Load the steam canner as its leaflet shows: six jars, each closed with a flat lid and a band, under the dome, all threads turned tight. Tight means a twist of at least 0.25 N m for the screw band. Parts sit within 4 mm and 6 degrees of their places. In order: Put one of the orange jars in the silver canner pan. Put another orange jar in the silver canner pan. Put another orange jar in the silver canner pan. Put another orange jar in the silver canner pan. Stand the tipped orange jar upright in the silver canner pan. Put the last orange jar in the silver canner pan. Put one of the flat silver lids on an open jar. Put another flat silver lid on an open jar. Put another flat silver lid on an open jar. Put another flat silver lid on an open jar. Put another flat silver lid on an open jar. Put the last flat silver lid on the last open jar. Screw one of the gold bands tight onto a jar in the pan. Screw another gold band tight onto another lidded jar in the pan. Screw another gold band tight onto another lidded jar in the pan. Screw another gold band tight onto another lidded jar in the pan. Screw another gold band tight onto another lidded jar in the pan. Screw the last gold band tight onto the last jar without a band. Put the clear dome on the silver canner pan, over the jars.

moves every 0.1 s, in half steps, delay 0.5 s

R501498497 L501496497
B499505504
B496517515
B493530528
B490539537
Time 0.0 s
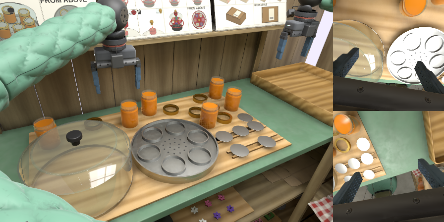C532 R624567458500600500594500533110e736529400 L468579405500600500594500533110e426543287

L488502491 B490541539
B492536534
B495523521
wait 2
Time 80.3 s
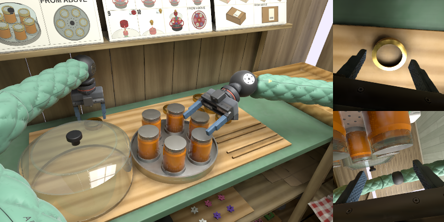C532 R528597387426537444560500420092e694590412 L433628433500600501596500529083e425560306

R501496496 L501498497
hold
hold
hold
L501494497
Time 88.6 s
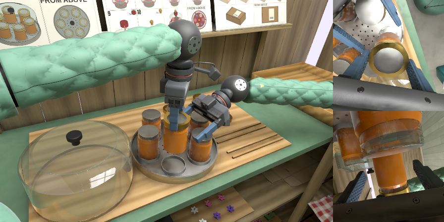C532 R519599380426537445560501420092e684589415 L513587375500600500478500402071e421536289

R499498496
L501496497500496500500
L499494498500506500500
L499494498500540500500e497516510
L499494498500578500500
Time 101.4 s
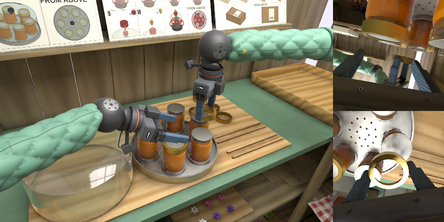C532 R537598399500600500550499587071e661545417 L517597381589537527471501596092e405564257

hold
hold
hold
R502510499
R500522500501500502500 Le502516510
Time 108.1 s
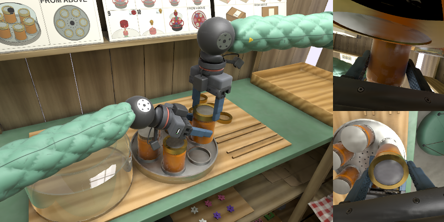C532 R534586386501600500559500420071e656533415 L536599387589538526471500596066e408572274

R502494499500616500500e495466487
R504496499500618500500 L504498499
R504494499500618500500e496464484
R502494499500618500500
R502494499500618500500
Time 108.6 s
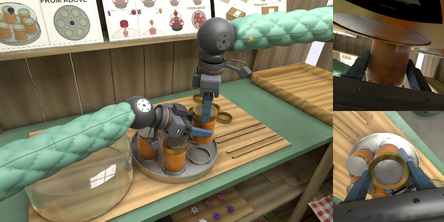C532 R534587386501600500475500403071e657526412 L536599387589538526471501596066e408572274

R502494499500618500500e491462480
R502494499502616499500
R502494499502614499500
R502496499500600500500
R504496499500576500500e489474487
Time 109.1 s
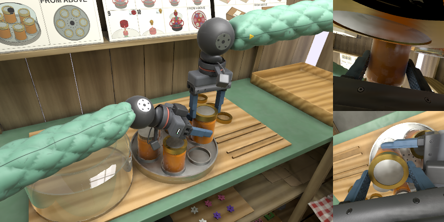C532 R534587386500600499404500473071e657515407 L536599387589538526471501596066e408572274

R504496499501548502500
R502496499501534502500
R502498499500520500500
R502496499500510500500
hold
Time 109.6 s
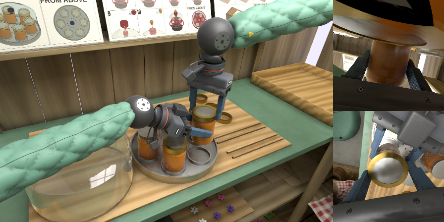C532 R534587386501600500424501564072e656505401 L536599387589538524474500596066e409573274

hold
hold
hold
L500494500
hold
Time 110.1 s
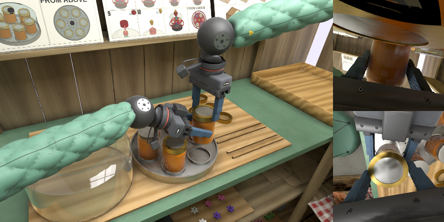C532 R534587386500600500441501581071e656501399 L536599387589538525473500596066e409572274

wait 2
L502494499500496500526
hold
L502496499
hold
L487498494
L458494484
R502512499499500503500 L432490476
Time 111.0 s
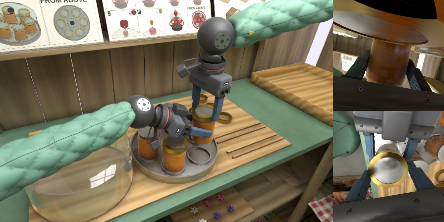C532 R534587386500600500441500581071e656501399 L536599387589538526472500596072e409572274

R504544499498500505500 L418488473
R504572501 L430490477e487514447
R505580502 L452492486e493508469
R504566501498500501500 L476496494e496508489
R504542499 L492496496e498508501
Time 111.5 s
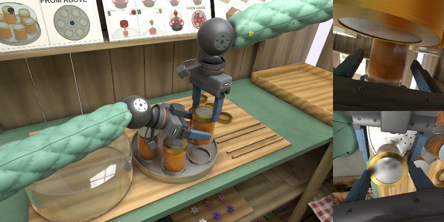C532 R534587386500600500442500582071e656501399 L533599386589538527471500596092e407572270

R504520499 Le500506506
R503508497
R503504497500498500512
hold
R502500499500500500500
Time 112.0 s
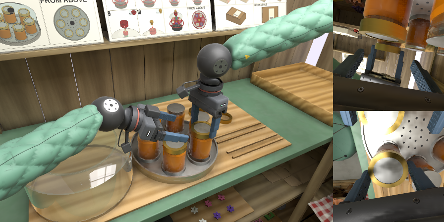C532 R534604387498600498442500582071e655509404 L516597381589538527471500596092e404574257

hold
R503490501 L503498508500498500500
R503474503 L505496519500496500500
R502464523500488500500 L508496540500492500500
R502466552500468500500e508518510 L509496560500488500500
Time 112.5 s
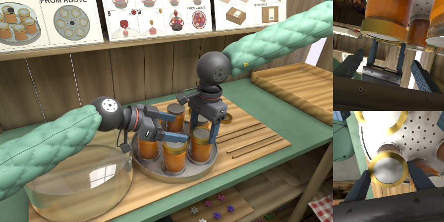C532 R534607386498600498442500581071e654510405 L516597381589538527471500596092e404574257

R504476581500444500500e511538519 L510498573500486500500
R507486595500424500500e513552525 L510498575500488500500
R513498600500412500500e512562527 L508496561502488499500
R518506596502406499500e510562526 L507496542503490501500
R520514591503404501500e510562526 L504496522501494502500
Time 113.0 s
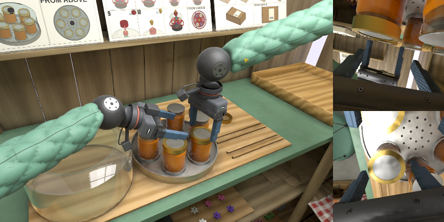C532 R534605387498600498442500581083e655510405 L516597384588538528469500595092e405574260

R523522585503406501500e507562525
R523532587503404501500e506562523
R520536584503404501500e499562522
R517540581503404501500e495562521
R514546578503404501500e490562521 L502496499
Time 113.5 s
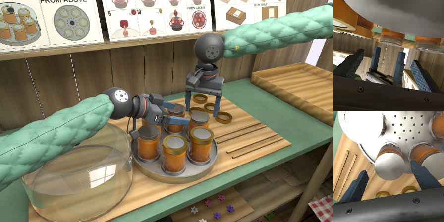C532 R536602412500600497403501525083e660521409 L518597402584537538459500591092e408572272

R510550579503402501500e483560519
R504550575501404502500e476554517
R498550571501406502500
R494546566501412502500
R494538553503428501500
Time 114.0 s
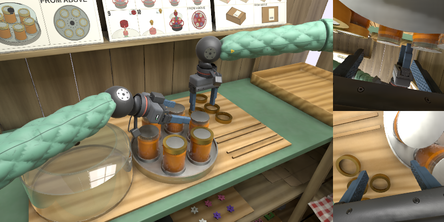C532 R541610434501600498417500444083e664535414 L518597403584538539458500591092e408571273

R495526538503448501500
R495512521503470501500
R498504507500488500500
hold
hold
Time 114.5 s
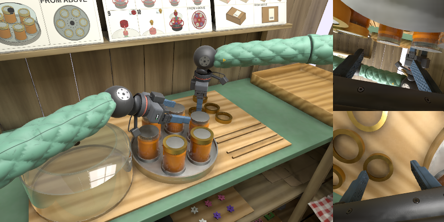C532 R541624454501600499487499401083e661547418 L518597403584538539458500591092e408571273

hold
hold
hold
R499496498 L502498499
hold
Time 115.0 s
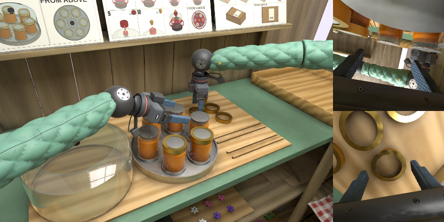C532 R540628459501600500512500401083e659551419 L518597403584538539458500591092e408571272

hold
L501498497
hold
R502500499
R504516499501500502500
R506532498
R506530498
R502516499500498500475
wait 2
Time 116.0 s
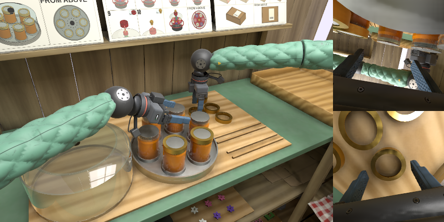C532 R540628459501600500512500401083e659551419 L518597403584538539458500591092e408571272

hold
hold
hold
hold
hold
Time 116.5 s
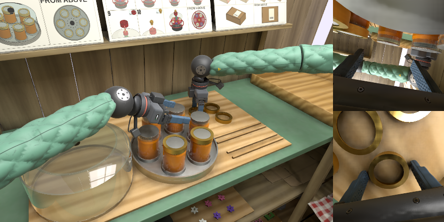C532 R540634459500600500513500401078e659554419 L518597403584538539458500591092e408571272

R501492497
R502478495500494500500e489494500
R502460489500482500500
R499446475500452500500
R499438462500422500500
R499436456500402500500e499490498
R498438454498394501500e497492499
R497444450498392501500e496494499
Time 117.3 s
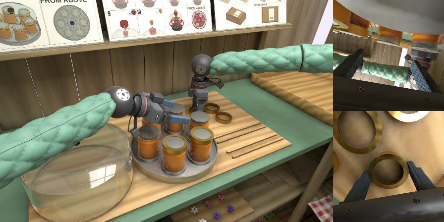C532 R540632459500600500514500401071e659553419 L518597403584538539458500591092e408571272

R496444448498390501500e494496500
R496448444500390500500e494498500
R496450442500392500500e492500501
R495456434500392500500e492500501
R495460427499390498500e490500502
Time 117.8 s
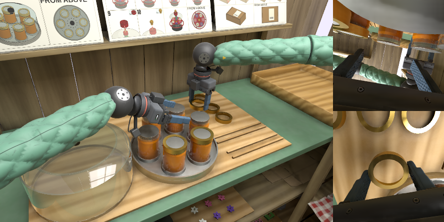C532 R540618450500600500573501432071e662548418 L518597403584538539458500591092e408571272

R494470421499392498500e486504503
R493476417499392498500e482508504
R492488420498400501500e481512505
R491496424498408501500
R495500440498430501500
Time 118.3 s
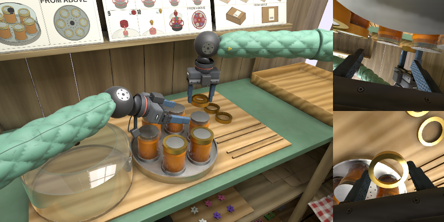C532 R538605436499600500597501523071e664545417 L518597403584538539458500591092e408571272

R497500458500454500500
R501500478500476500500
hold
hold
hold
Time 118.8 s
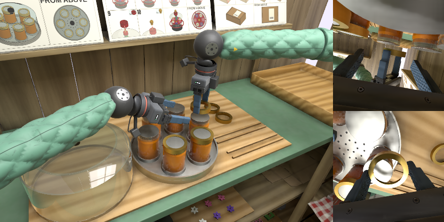C532 R536601416500600500541500591071e662546417 L518597403584538539458500591092e408571272

hold
R502508499
R504520501
R504524501
R502518499
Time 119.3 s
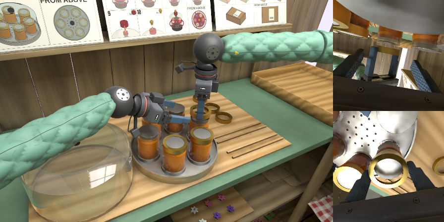C532 R535601411500600500521500598071e661547418 L518597403584538539458500591092e408571273

R501510497
R501504497501506502500e492502501
R504506499500534500500
R504506499500568500500
R502506499500598500500e491492499
R501506497500612500500
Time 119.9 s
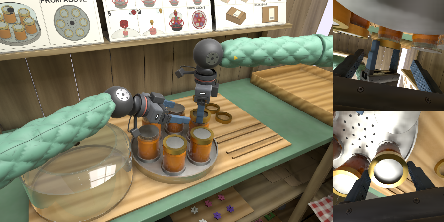C532 R535606411500600500521500598071e661549418 L518597403584538539458500591092e408571272

R501506497500614500500
R502506499500616500500e491490499
R502506499500620500500
R502506499500618500500e489486498
R504506499500616500500
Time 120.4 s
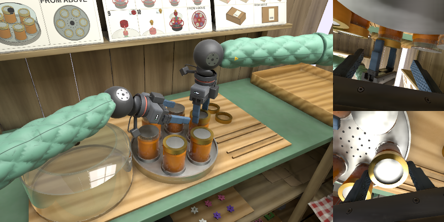C532 R535606411500600500559500581071e662547418 L518597403584538539458500591092e408572273

R504506499500620500500e490486497
R504504499499618498500
R502504499499618498500e486482497
R502504499500620500500
R504504499500620500500e485480495
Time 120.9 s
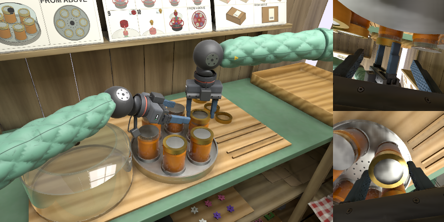C532 R535606411500600500600500492071e661542417 L518597403584538539458500591092e408572273

R504504499500620500500
R504504499500616500500e485480495
R504504499500616500500
R504504499500616500500e485480495
R504504499500618500500
